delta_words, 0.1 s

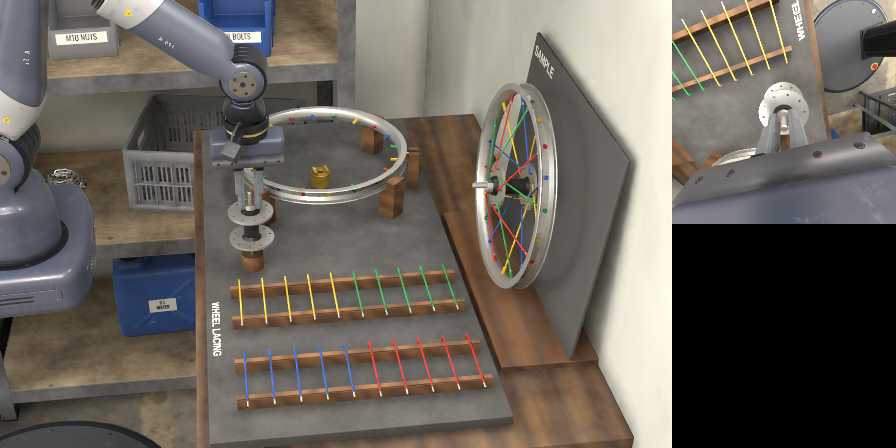R -140 884 1379, -1 100 1, -99 -1 -12, 15. Base. Camera 1036, 0 56 83, 100 0 0

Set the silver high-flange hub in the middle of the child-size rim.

R right 2 up 42 away 5 tipaway 0 close 15 B500500500
